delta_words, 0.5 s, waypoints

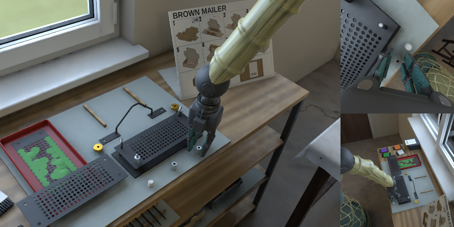R 155 755 725, 0 100 0, 90 0 -45, 30. Base. Camera 798, 6 66 75, 100 -9 0

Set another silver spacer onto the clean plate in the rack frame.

R down 13 tipaway 0 B500500500
